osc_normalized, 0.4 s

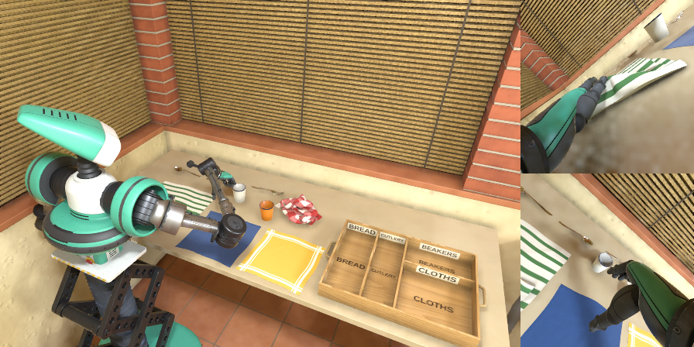R 505 -200 966, 1 1 -100, 100 -1 1, 96, tips 15 -10 123, 21 104 125, 4 104 126, -13 105 122, -28 103 103. L 413 84 781, 52 0 -86, -86 -1 -52, 31, tips 56 -104 74, 27 -147 92, 4 -153 102, -18 -145 98, -40 -124 81. Base. Camera -626 -960 1915, 76 37 -54, 44 -90 -1

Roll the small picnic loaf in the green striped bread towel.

[0.000, 0.000, 0.000, 0.000, 0.000, 0.000, -0.99, 0.000, 0.000, 0.000, 0.000, 0.000, 0.000, 0.000, 0.000, 0.000, 0.000, 0.000, 0.000, 0.000, 0.000, 0.000, 0.047, 0.000, -0.002, 0.000, 0.000, 0.000, 0.39, 0.000, 0.009, 0.003, -0.001, 0.009, 0.017, 0.000, 0.000, 0.000, 0.000, 0.000, 0.000, 0.000, 0.014, 0.030, 0.000, 0.000, 0.000]
